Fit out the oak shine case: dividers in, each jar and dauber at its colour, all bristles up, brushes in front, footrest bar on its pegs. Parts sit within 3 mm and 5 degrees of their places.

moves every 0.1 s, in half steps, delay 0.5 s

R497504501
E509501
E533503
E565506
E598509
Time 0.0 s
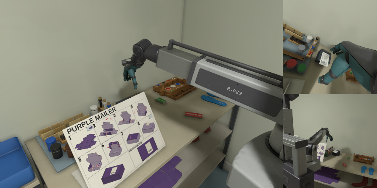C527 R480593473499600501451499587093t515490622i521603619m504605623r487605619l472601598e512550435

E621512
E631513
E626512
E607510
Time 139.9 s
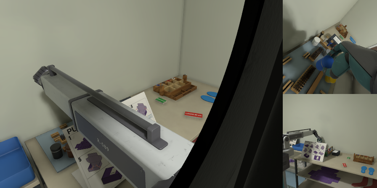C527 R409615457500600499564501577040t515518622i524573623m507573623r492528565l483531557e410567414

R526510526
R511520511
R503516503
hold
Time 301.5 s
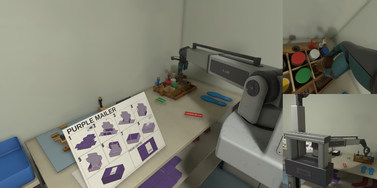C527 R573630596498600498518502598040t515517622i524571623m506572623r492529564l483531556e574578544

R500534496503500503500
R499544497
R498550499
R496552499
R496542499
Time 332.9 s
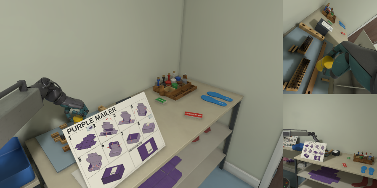C527 R412625444500600499585500553040t515517622i523572623m506572623r492528566l483531558e391575401

R476498510501474503500
R485506505502480501500
R490514504500490500500
R492514503500496500500
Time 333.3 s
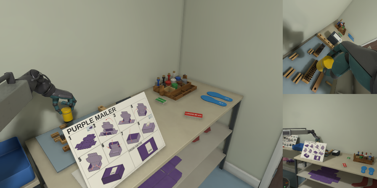C527 R397616450501600500567499575040t514517622i523572623m506572623r492528564l483531556e384568402

hold
hold
hold
hold
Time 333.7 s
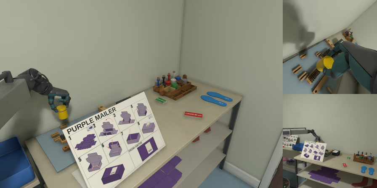C527 R391616452500600500550500587040t514517622i523572623m506572623r492528564l483531556e383567401

hold
R500502500
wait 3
B496496500
B490488500
R504502500 B483479500
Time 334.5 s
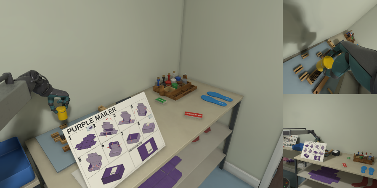C527 R391617452500600500548500588040t514517622i523572623m506572623r492528564l483531556e383568402

B477472499
B472467499
B469464500
B467462500
B467462500
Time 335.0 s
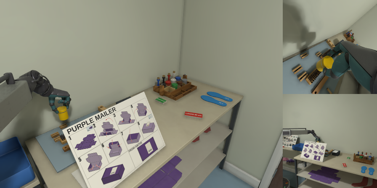C527 R393617452501600500548499588040t514517622i523572623m506572623r492528564l483531556e386568402

B469463499
B473467499
B477473500
R494502500 B483481500
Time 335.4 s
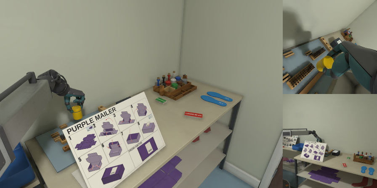C527 R415617453500600500548500588040t514517622i523572623m506572623r492528564l483531556e410569403

B490489500
B497495500
B500495500
B501490500
